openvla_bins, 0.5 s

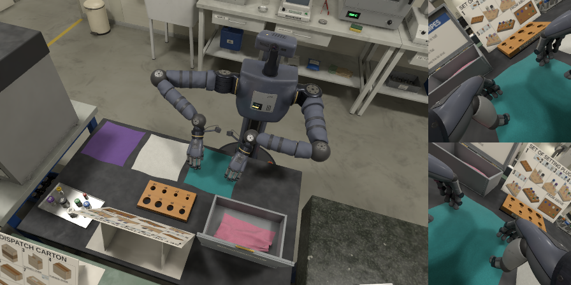R -72 105 1420, 8 69 72, -26 71 -66, 46, tips 15 16 124, 21 77 125, 4 77 125, -13 77 121, -28 80 110. L 78 152 1394, -22 59 78, 42 -66 62, 46, tips 15 -16 124, 21 -77 126, 4 -77 126, -13 -78 121, -28 -80 109. Base. Camera 2005, 6 -63 -77

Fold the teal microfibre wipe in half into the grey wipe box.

127 131 133 128 128 128 122 128 128 128 128 128 128 128 128 128 128 128 128 128 128 128 128 131 133 128 128 128 121 128 128 128 128 128 128 128 128 128 128 128 128 128 128 128 128 128 128
